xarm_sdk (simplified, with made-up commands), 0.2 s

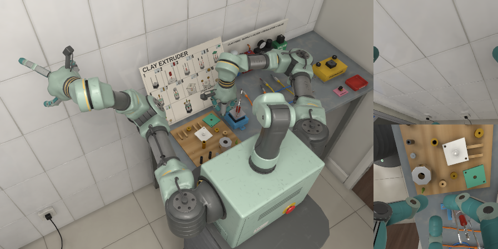R 406 -193 215, -2 0 -100, 78 -63 -1, 23, tips 0 -19 146, 17 10 147, -17 10 146. L 572 355 542, 91 24 -35, 25 -97 -2, 142, tips 0 82 147, 71 -41 147, -71 -41 147. Base. Camera -254 419 1236, 52 -35 -78, -54 -84 1
right.set_servo_cartesian([406.3, -193.4, 214.5, -179.4, 0.8, 51.0])
right.set_gripper_position(139)
right.move_thumb(0.0, -19.4, 146.2)
right.move_index(16.9, 9.7, 146.6)
right.move_middle(-17.3, 9.9, 146.5)
left.set_servo_cartesian([572.0, 355.3, 541.7, -176.6, -69.5, 11.3])
left.set_gripper_position(850)
left.move_thumb(0.0, 82.0, 146.6)
left.move_index(71.1, -41.0, 146.5)
left.move_middle(-71.1, -41.0, 146.5)
base.move(0.0, 0.0, 0.0)

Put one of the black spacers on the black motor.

right.set_servo_cartesian([382.7, -135.6, 205.5, -180.0, 0.6, 41.3])
right.move_thumb(0.0, -18.7, 146.3)
right.move_index(16.8, 9.6, 146.4)
right.move_middle(-17.0, 9.5, 146.5)
left.set_servo_cartesian([571.7, 355.4, 542.3, -176.8, -69.6, 11.4])
base.move(0.0, 0.1, 0.0)
